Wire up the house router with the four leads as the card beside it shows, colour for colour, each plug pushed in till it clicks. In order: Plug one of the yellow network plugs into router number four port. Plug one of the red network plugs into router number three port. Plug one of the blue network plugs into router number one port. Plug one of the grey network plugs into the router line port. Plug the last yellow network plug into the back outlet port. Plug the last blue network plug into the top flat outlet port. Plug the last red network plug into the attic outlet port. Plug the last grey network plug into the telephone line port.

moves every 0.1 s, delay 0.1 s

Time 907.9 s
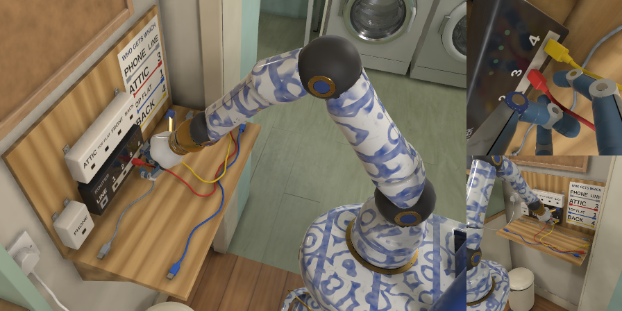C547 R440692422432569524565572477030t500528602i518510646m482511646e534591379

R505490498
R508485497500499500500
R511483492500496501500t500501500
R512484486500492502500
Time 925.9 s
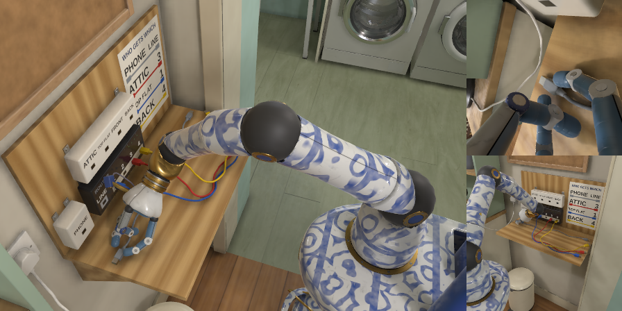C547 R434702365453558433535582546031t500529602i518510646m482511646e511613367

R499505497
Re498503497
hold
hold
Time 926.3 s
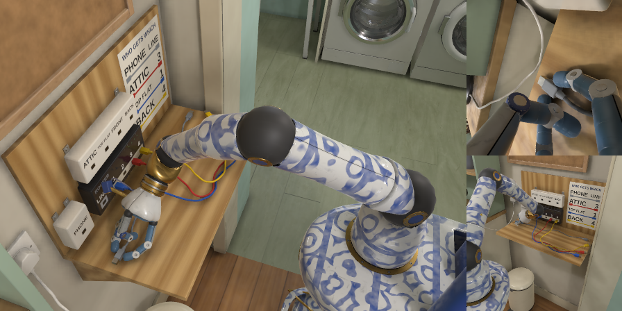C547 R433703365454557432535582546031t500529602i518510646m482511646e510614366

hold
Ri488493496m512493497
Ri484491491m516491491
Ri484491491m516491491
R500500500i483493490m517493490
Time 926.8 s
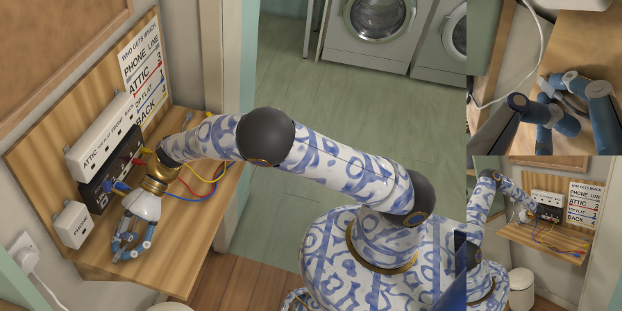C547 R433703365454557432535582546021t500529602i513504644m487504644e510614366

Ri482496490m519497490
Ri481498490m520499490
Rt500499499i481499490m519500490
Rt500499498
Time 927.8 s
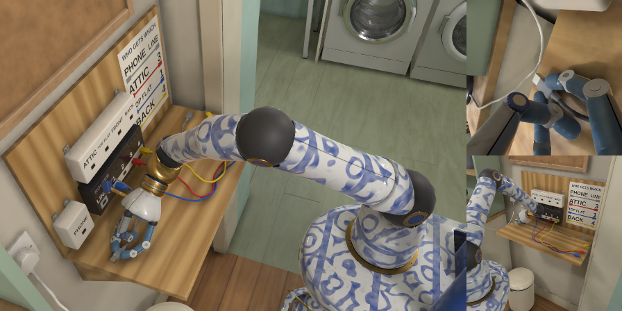C547 R433703365454557432535582546020t500528600i512503643m487503643e510614366

R502488503500501500500
R502485504500503500500
R503484504501508499500
R502485505501514499500
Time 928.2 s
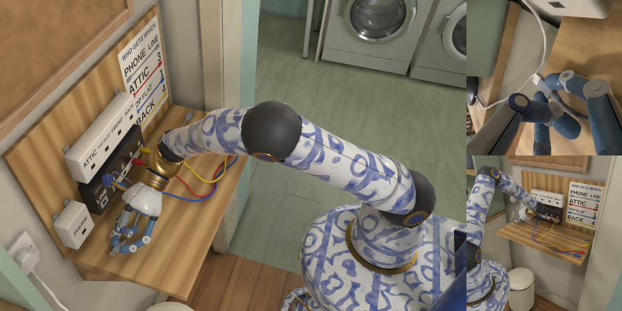C547 R434697366450558435537582544020t500528600i512503643m487503643e513609365

R503486505502520498500
R502488505502524498500e524476480
R502489505503525498500
R502490506503526497500
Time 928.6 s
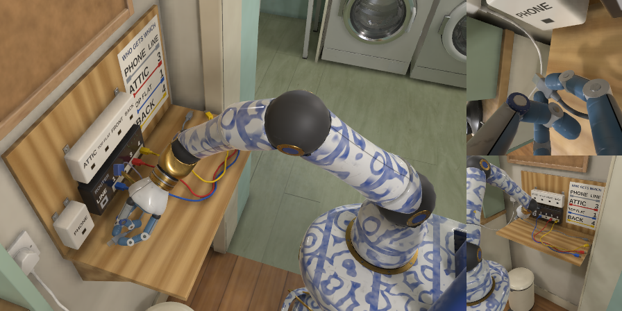C547 R434692369434561455551579532020t500528600i512503643m487503643e523600358

R502491506502526497500
R502492506502526498500
R502492508502526498500
R502493510502527499500
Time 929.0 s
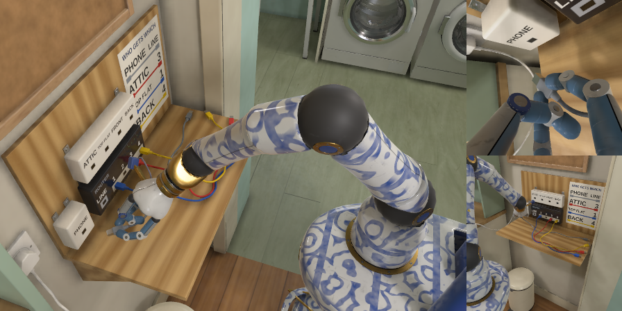C547 R434688373424564487563577510020t500528601i512503643m487503643e532593352

R502494511501527499500e515497477
R502495511500527499500e511501474
R501497513500527500500e507506472
R501499516500527501500e502513466
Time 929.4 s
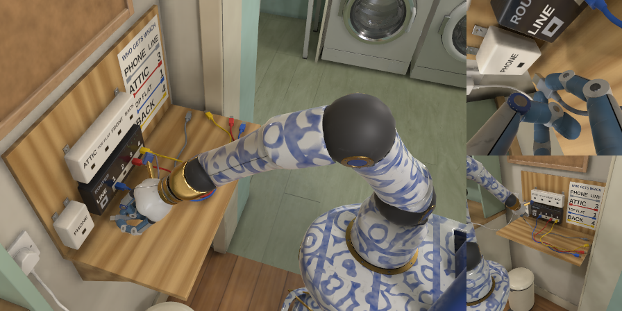C547 R435687379425564515563577486020t500528600i512503643m487503643e537592343

R499504518500524502500e496522463
R496508519500520504500e490527465
R492510517500513504500e485528474
R490510512500507503500e485524482
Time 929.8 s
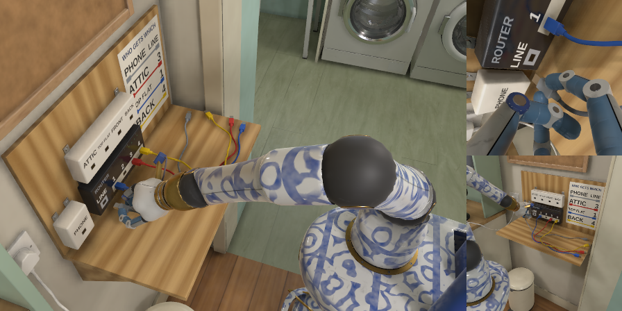C547 R434690387428562532554579471020t500528601i512503643m487503643e534601331

R491508507e488518489
R493505504
R497502502501501500500
hold
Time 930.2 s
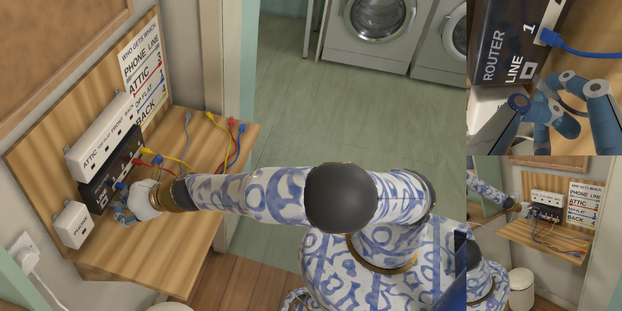C547 R431692388428561534553579470020t500528600i512503643m487503643e530606328

hold
hold
R498500500
R496499500500500499500
R495499501500500498500
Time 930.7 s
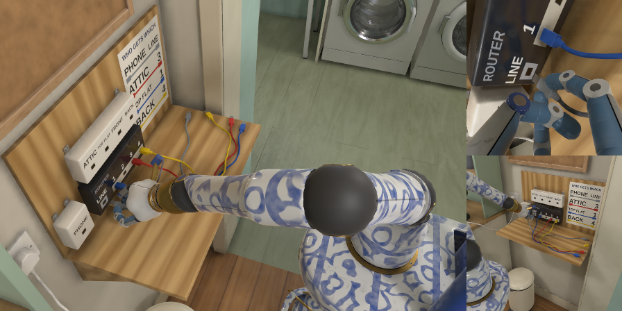C547 R430692388429561534554579470020t500528600i512503643m487503643e530606329

R494499502499499497500
R494499501
R494499502
R493499501500500499500
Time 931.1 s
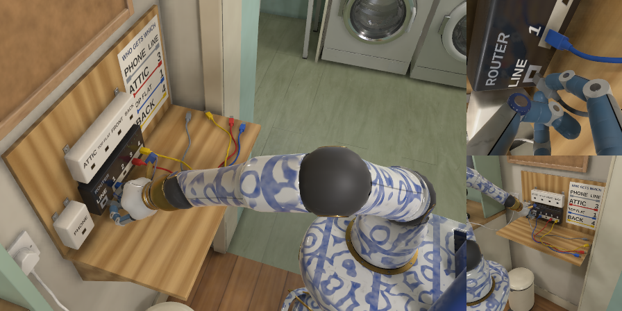C547 R428692389430563533556577470020t500528600i512503643m487503643e528603334

R493499503
R494499502
R495499501
hold
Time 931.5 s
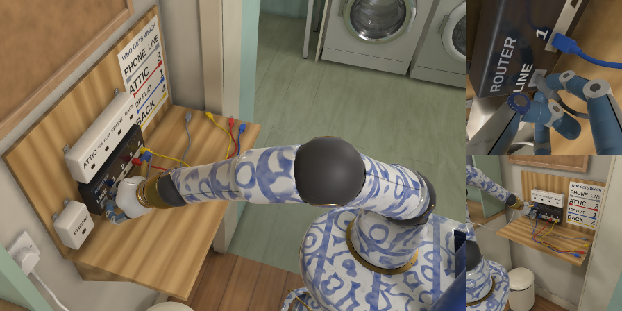C547 R426692389431564533557577470020t500528600i512504643m487504643e527603338

hold
hold
R499500501
hold
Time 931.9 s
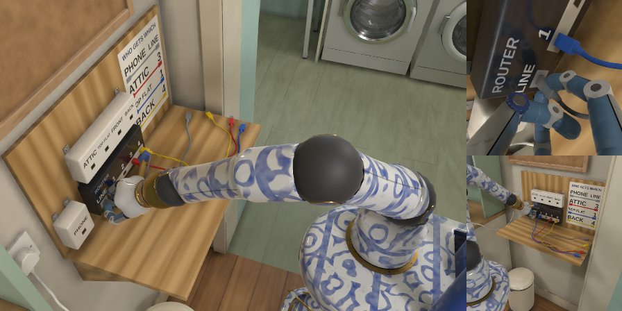C547 R426692390431564533557577470020t500528601i512504643m487504643e527603338

hold
R497499501
R495498502
R492499503
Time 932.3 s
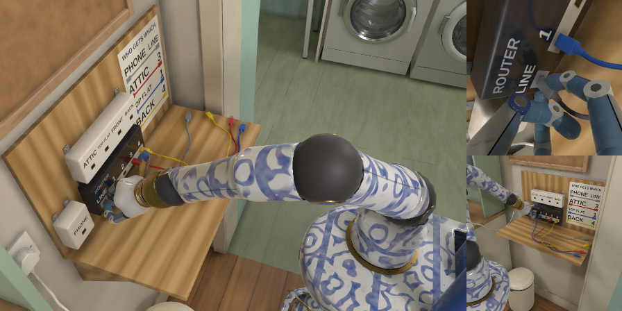C547 R425691390431564533557577470021t500528600i512505643m487505644e527603339

R491500503
R491500504
R492501504
hold
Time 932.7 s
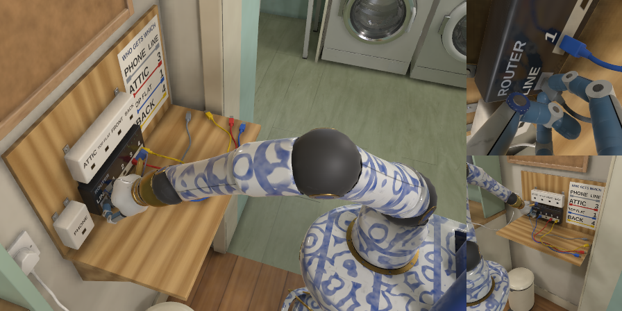C547 R424691390431564533557576470022t500528600i512507643m487508643e526602341

hold
R494501503
hold
Rt500500499i505503499m495503499
Ri507504498m493504498
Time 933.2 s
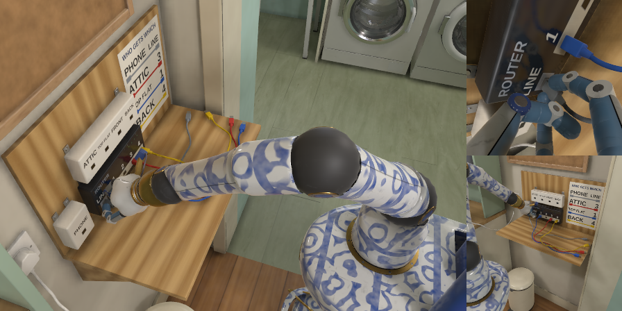C547 R424691390431564533557576470022t500528600i513507643m487508643e526602341

Ri508504498m492503498
Rt500500501i508504499m491504499
Ri504502502m493503503
Rt500500502i499500504m500500504
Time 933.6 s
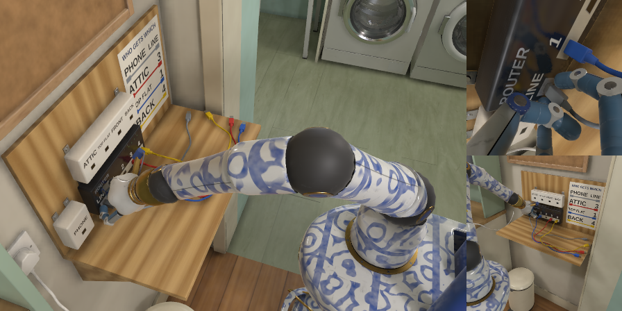C547 R422691391431564533557577470036t500528600i522512641m477513641e525603341

Rt500501502i495498503m505497503
Ri496498503m507496502
Rm507495502
Ri500500501m507494501
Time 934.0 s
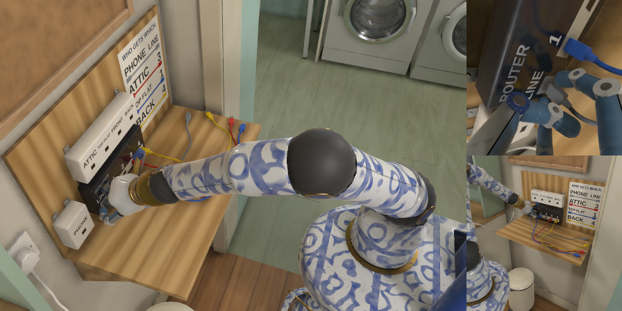C547 R422691391431564533557577470032t500529602i519511646m481512645e525603341

Rm506492501
Rm503492500
Rm499492499
Ri501501500m496496499
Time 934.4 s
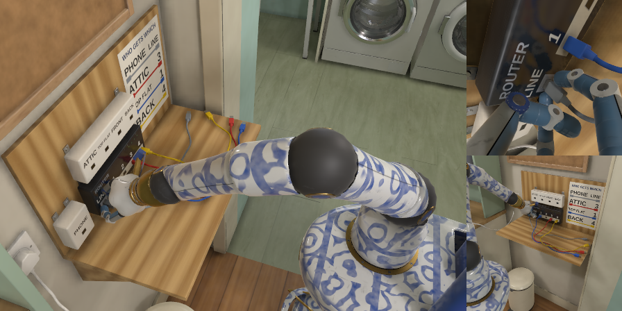C547 R423691390431564533557577470029t500529602i519511646m486511648e526603341

Rm493498499
R498500502m491500500
Rm490501500
Rm491501502
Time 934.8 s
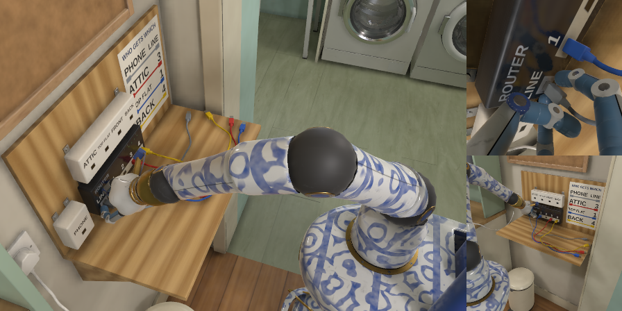C547 R423691391431564533557577470033t500529602i519511646m481513646e525603341

Rm493501503
Rm499499503
Rm504497502
Rm508495501
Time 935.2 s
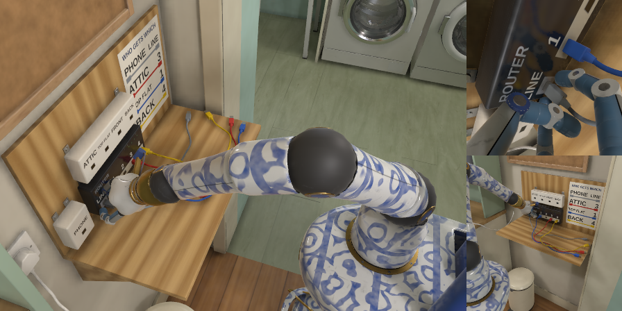C547 R423691391431564533557577470035t500529602i519511646m479514648e525603341

Rm509494500
Rm510493498
Rm507492496
Rm500493496
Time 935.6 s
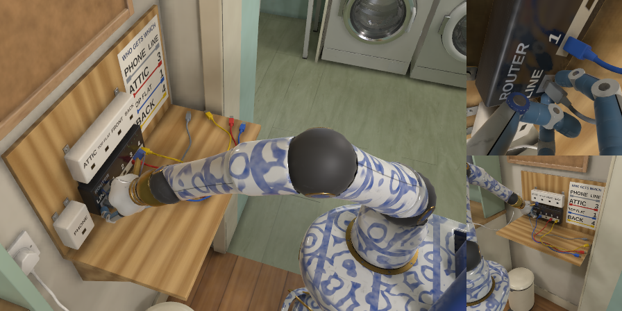C547 R423691390431564533557577470031t500529602i519511646m487513649e525603341

R500500501m491495498
R504500500501498500500m487495498
R508500498501495500500m486496499
R510501496501494500500m491501500
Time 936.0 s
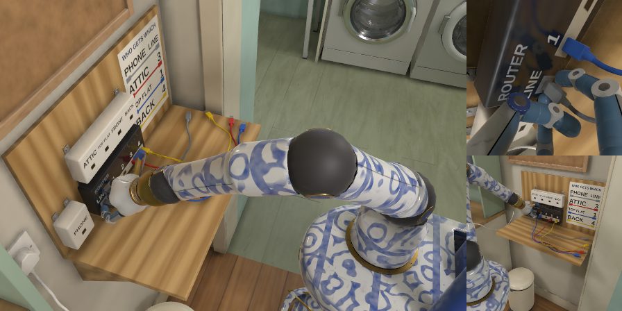C547 R424691390430564531558577473035t500529602i519512646m477507646e526603340

R512501496501494500500m501504501
R511501496501494500500m506504501
R509501497500495500500
R505500498m504500500
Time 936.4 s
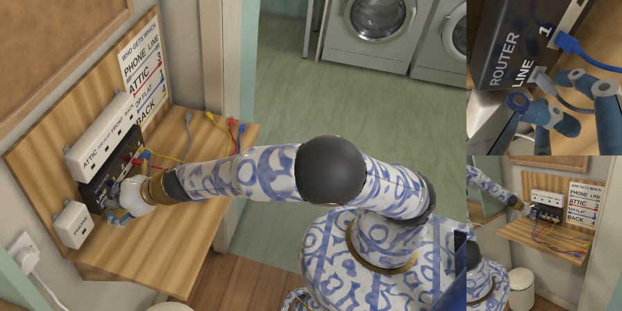C547 R428692389428564527560577478035t500529602i519512646m478512647e528602336

hold
hold
Ri497498500m504498500
Ri488493496m513493496
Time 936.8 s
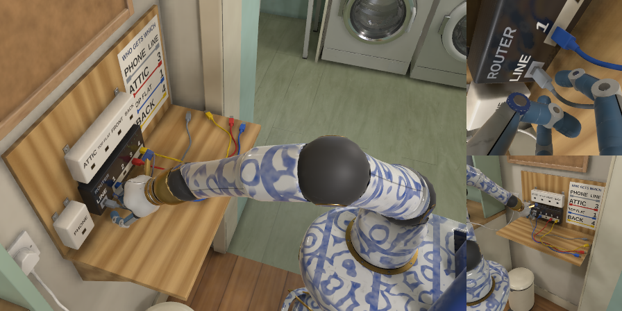C547 R429692388427564526560577478031t500529602i518511646m482510646e529602337

Ri484491491m516491491
R500500500i484491491m516491491
Ri486492491m514492491
Ri485492490m515492489
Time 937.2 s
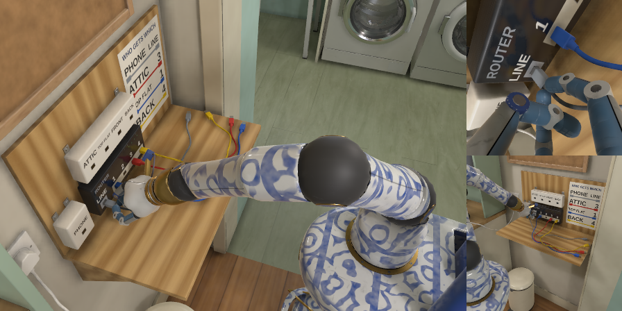C547 R429692388428564526560577478016t500529602i509504641m491503641e529602336

Ri485494489m516494489
hold
hold
Rt500499499
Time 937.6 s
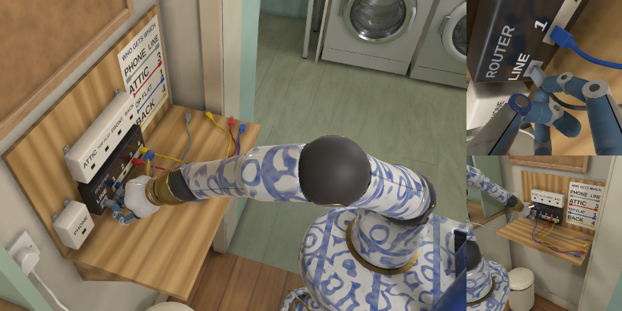C547 R429692388428564526560577478014t500528600i509502641m492502641e529602336

Rt500499498
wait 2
R495499501
R492499502
R489500503
R487501504
R485501504t500501502
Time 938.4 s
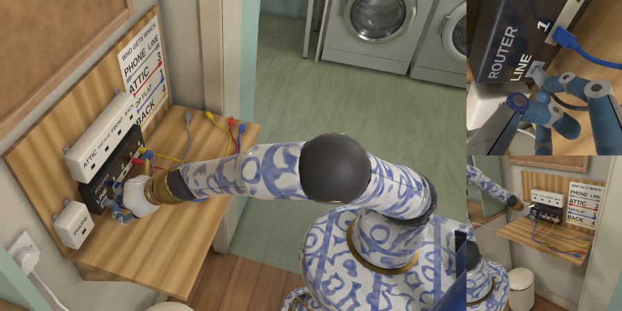C547 R428692388428564526560577478015t500528600i510504640m492504641e528602338

R487500504
R489500503t500500499
R492502502
R497502501
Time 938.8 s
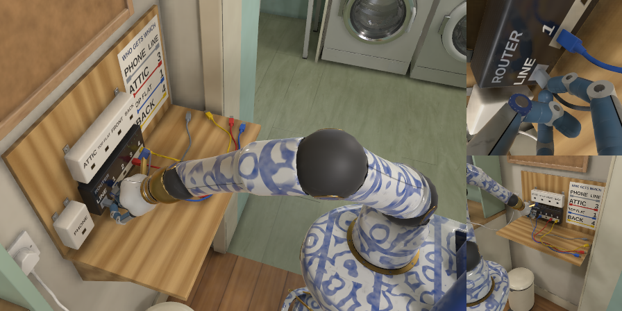C547 R427691389428564526561576478017t500528600i510507641m492506641e528602339

R500502500
R500501500
hold
Rt500500502
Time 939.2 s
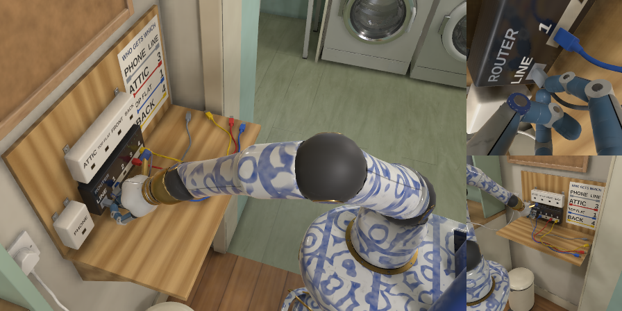C547 R428692388428564526560577478015t500528600i510503640m492503640e528602338

hold
Ri501502499m498502500
Ri507505499m492505499
Rt500500499
Rt500500498i509505499m491504499
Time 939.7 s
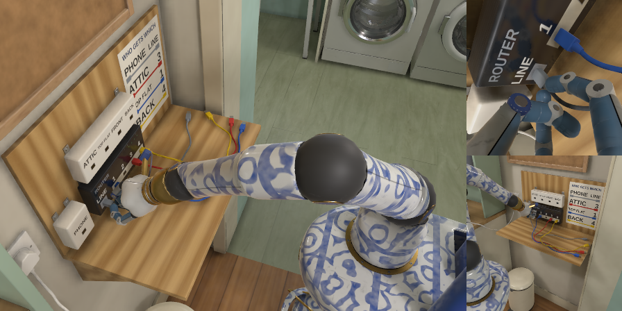C547 R427692389428564526560577478023t500528602i514507639m487506639e528602338

Ri507505504m492505504
Ri501502504m498502504
Ri497499503m502500503
Rt500500501i497499503m502500503
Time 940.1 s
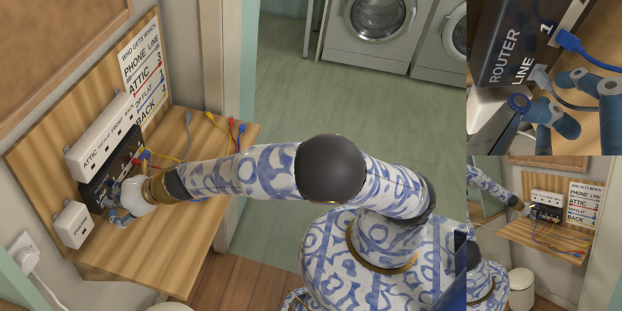C547 R427692388428564526560577478031t500528600i519511643m481510643e528602338

Rt500500502i499500503m500501503
Ri501501503m499501503
hold
Rt500500501
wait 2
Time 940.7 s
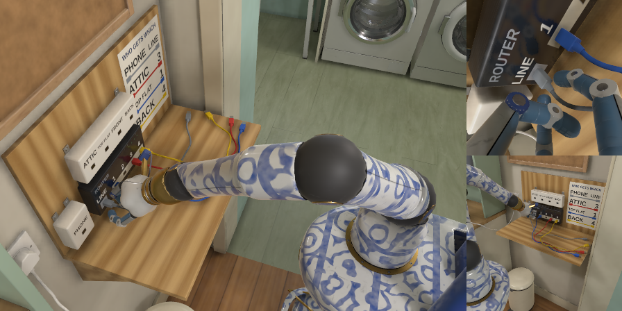C547 R427692388428564526560577478031t500528603i519510646m482510646e528602338

R501497500
R503494499
R506489498
R509486500
R513484507500502500500
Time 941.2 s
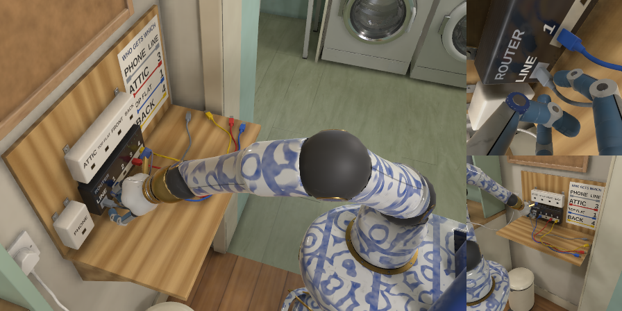C547 R429689388427564526560577478031t500528603i519510646m482510646e531599339

R518485517500504500500
R524489531500507499500
R528493543500509499500
R530495549500510499500
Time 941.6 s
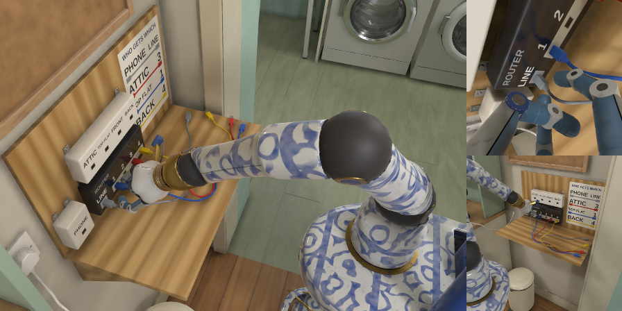C547 R439683400430564532558577473031t500528603i518510646m482510646e536593343

R531496550500511500500
R531497551500512500500
R532499552500514500500
R532500552500514499500
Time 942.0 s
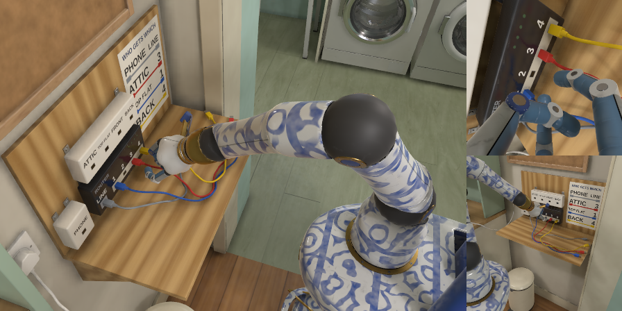C547 R452681421436564543553577463031t500528603i518510646m482510646e536591347

R531500550500514499500
R531501551501515500500
R530502551501515500500
R529505548501513501500
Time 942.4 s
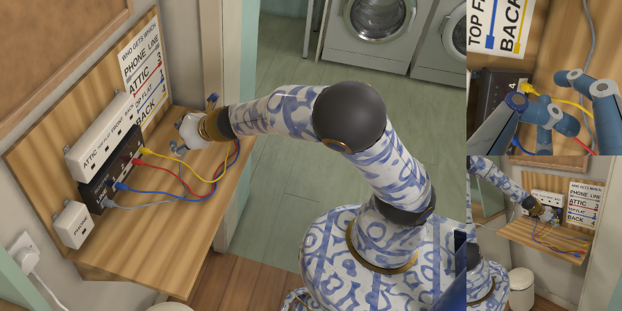C547 R464682440445564554546577455031t500528603i518510646m482510646e533592353

R529509547502512502500
R528513546504511502500
R527516544504511502500
R524517541504510502500
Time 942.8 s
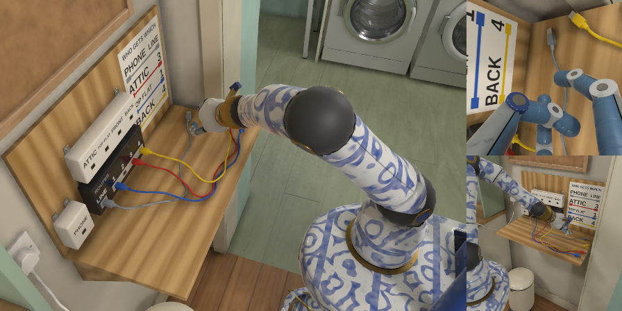C547 R476686460454561564536579451031t500528603i518510646m482510646e521601357

R519517535503508502500
R511518526502505501500
R505518518502503501500
R501513509
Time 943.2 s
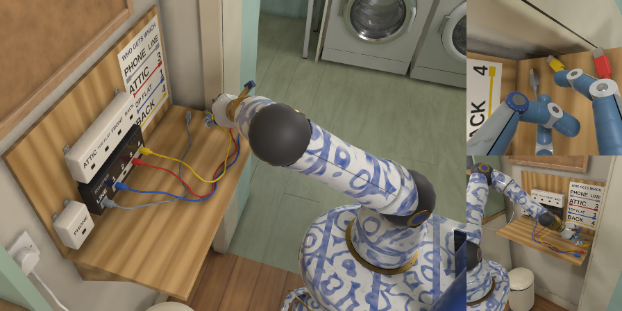C547 R483694474459558570529581450031t500528603i518510646m482510646e511612363

R499508504
hold
hold
hold
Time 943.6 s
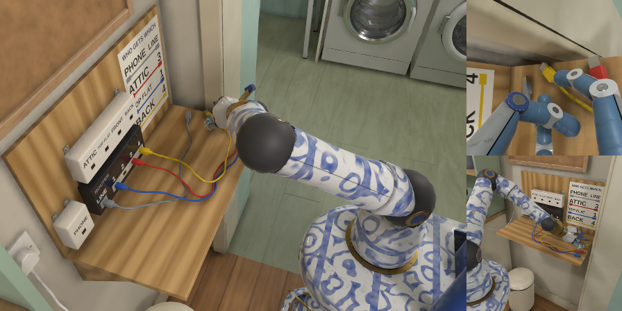C547 R483697475459557571529582451031t500528603i518510646m482510646e509615363

hold
R499502502
R497504505500499499500
R494507509501498498500
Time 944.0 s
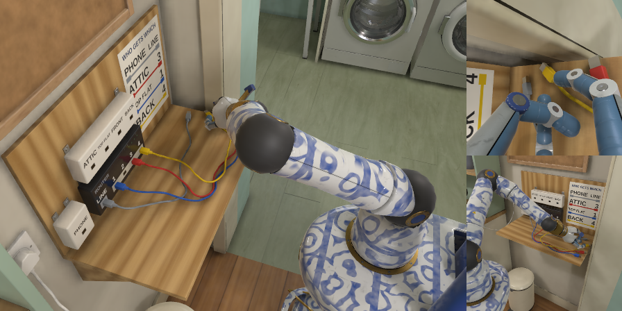C547 R483698477459557571530582451031t500528603i518510646m482510646e509616364

R492509512501498498500
R493510510
R495509506500499499500
R498506503
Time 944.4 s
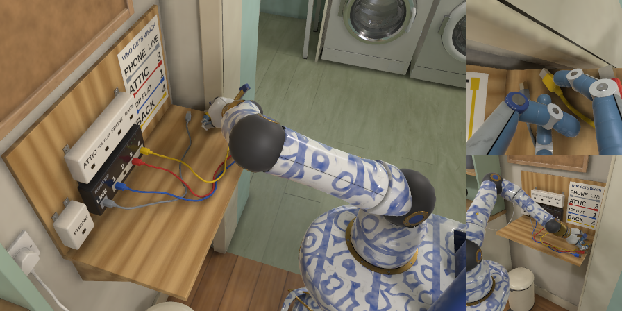C547 R480702480459558571532581452031t500528603i518510646m482510646e506620368

R499503502
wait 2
R500500500
hold
Ri492495500m508495501
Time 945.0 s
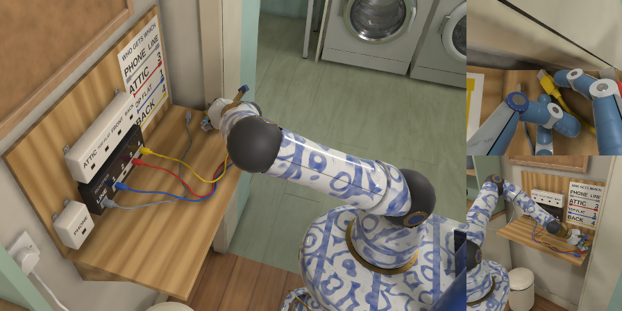C547 R480703481459558570532581452031t500528603i518510646m482510646e506621369

Ri484491491m516491491
Ri484491491m516491491
Ri483492490m517492490
Ri482496490m518496490
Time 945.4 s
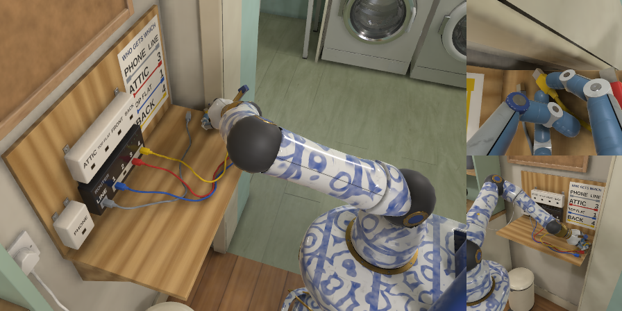C547 R480703481459558570532581452020t500528603i513502643m487503644e506621369

Ri480500490m520499490
hold
Rt500500498
Rm520498489
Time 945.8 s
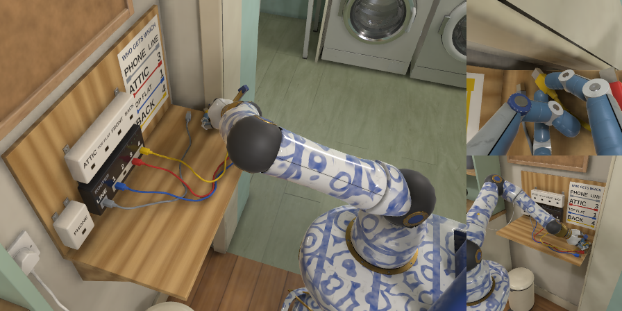C547 R480703481459558570532581452020t500528601i512503643m487503644e506621369

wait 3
R500497500
R501494499
R501489497500499500500
R500483494500498500500
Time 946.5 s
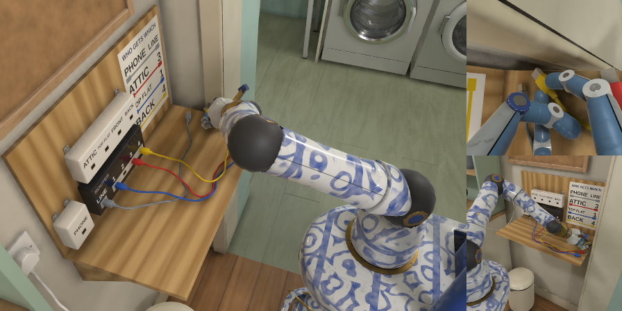C547 R480701480459558570533581452020t500528601i512503643m487503644e507619368

R497475488498494500500
R494468483497489499500
R490463477496484498500e537453503
R485460472496481498500
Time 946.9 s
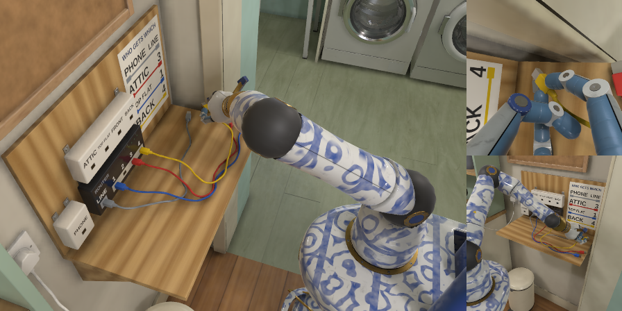C547 R478690475452560564538580454020t500528601i512503643m487503644e518604368

R482463467496480498500
R480467463496480499500
R478475459497481499500
R477480457499482500500e527483495
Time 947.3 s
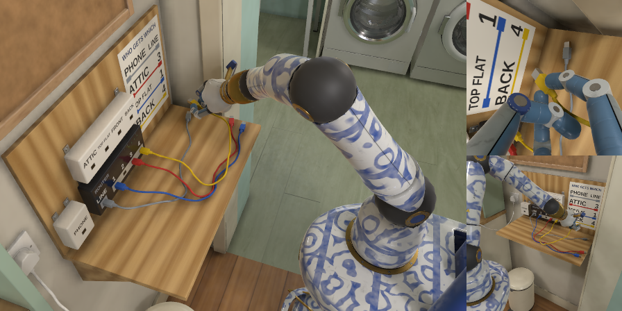C547 R469675458437564544553577464020t500528601i512503643m487503644e535589368

R476482456499484500500e522488492
R476482456499486501500
R478479459499489501500
R479477461500491502500
